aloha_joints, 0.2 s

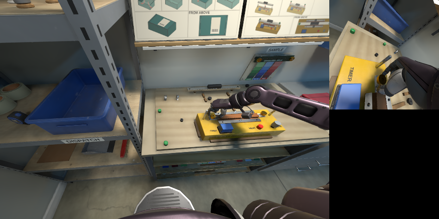R joints 104 76 -117 105 112 -45 -40, 452 -278 104, 0 -1 -100, 57 82 0, 17, tips 13 20 104, 12 61 106, 6 37 59, -8 34 53, -18 33 48. Torso joints 684. Base. Camera 129 -9 543, 66 -4 -75, -7 -100 0
[1.813, 1.326, -2.042, 1.827, 1.963, -0.782, -0.690, 0.21, 0.013, 0.020, 0.104, 0.012, 0.061, 0.106, 0.006, 0.037, 0.059, -0.008, 0.034, 0.053, -0.018, 0.033, 0.048, 0.684, 0.000, 0.000, 0.000]

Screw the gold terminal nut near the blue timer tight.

[1.812, 1.324, -2.042, 1.826, 1.963, -0.780, -0.689, 0.21, 0.012, 0.019, 0.104, 0.012, 0.060, 0.105, 0.006, 0.037, 0.061, -0.009, 0.034, 0.055, -0.018, 0.033, 0.049, 0.684, 0.000, 0.000, 0.000]
